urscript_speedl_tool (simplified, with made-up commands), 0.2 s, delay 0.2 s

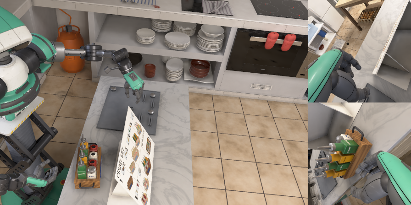R -362 1093 782, 30 7 95, 63 74 -26, 30, tips 15 24 125, 21 70 125, 4 69 125, -12 70 122, -28 72 109. L -26 936 1091, -1 100 0, -77 -1 64, 29, tips 15 -17 125, 15 -77 125, 6 -43 74, -10 -41 66, -21 -39 59. Base. Camera 1232, 6 66 75, 100 -9 0

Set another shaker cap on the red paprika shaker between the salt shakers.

right: speedl(in_tool([0.000, 0.000, 0.000, 0.00, 0.00, 0.00]), a=5)
right: rq_move(175)
right: set_thumb([0.000, 0.000, 0.000])
right: set_index([0.000, 0.000, 0.000])
right: set_middle([0.000, 0.000, 0.000])
right: set_ring([0.000, 0.000, 0.000])
right: set_little([0.000, 0.000, 0.000])
left: speedl(in_tool([-0.234, 0.042, 0.046, 0.01, 0.01, -0.06]), a=5)
left: rq_move(179)
left: set_thumb([0.000, 0.000, 0.000])
left: set_index([0.000, 0.000, 0.000])
left: set_middle([0.000, 0.000, 0.000])
left: set_ring([0.000, 0.000, 0.000])
left: set_little([0.000, 0.000, 0.000])
set_base([0.000, 0.000, 0.00])
